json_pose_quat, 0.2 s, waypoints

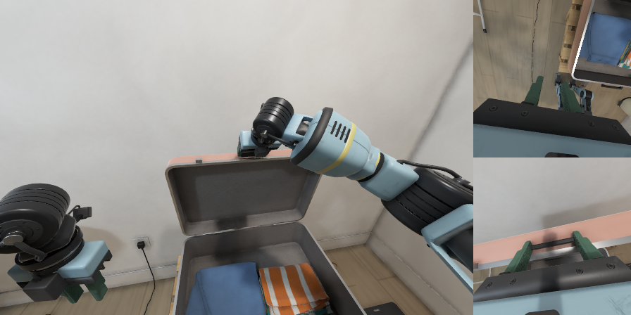R 702 -141 574, 73 1 -68, 2 -100 0, 80. L 428 254 413, 0 2 -100, -6 -100 -2, 36. Base. Head -9 26. Camera 222 -13 792, 89 -13 -44, -15 -99 0
{"right": {"position": [0.702, -0.141, 0.574], "rotation": [0.003, -0.918, -0.007, -0.397], "gripper": 0.080}, "left": {"position": [0.428, 0.254, 0.413], "rotation": [0.008, -0.999, 0.032, 0.001], "gripper": 0.036}, "base": [0.000, 0.000, 0.000], "head": [-0.150, 0.452]}

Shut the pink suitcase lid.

{"right": {"position": [0.682, -0.143, 0.574], "rotation": [0.002, -0.930, -0.009, -0.368], "gripper": 0.070}, "left": {"position": [0.427, 0.253, 0.414]}, "head": [-0.147, 0.453]}
